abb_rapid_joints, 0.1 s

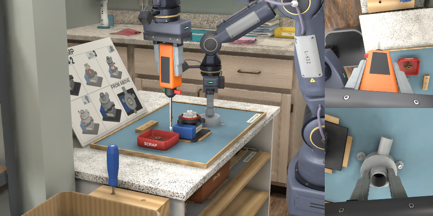R joints -27 37 -16 92 -12 58 -2, 491 -115 55, 0 0 -100, 38 -92 0, 30. L joints 8 9 7 75 -16 97 -103, 420 320 280, -1 -9 -100, 98 -18 0, 42. Torso joints 460. Base. Camera -157 1469 546, 44 -85 -27, -89 -46 -1
T_ROB_R: MoveAbsJ [-26.7,37.0,-15.9,91.6,-11.6,57.8,-2.2], vmax, fine, tool0;
T_ROB_R: g_MoveTo 30.0;
T_ROB_L: MoveAbsJ [8.2,8.7,7.5,74.9,-15.9,96.7,-102.7], vmax, fine, tool0;
T_ROB_L: g_MoveTo 41.9;
Set_torso [459.9];
Set_base [0.0,0.0,0.0];

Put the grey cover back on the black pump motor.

T_ROB_R: MoveAbsJ [-26.6,37.1,-15.9,91.6,-11.6,57.7,-2.2], vmax, fine, tool0;
T_ROB_R: g_MoveTo 0.0;
T_ROB_L: MoveAbsJ [8.2,8.7,7.5,74.7,-15.9,96.9,-102.7], vmax, fine, tool0;
T_ROB_L: g_MoveTo 32.2;
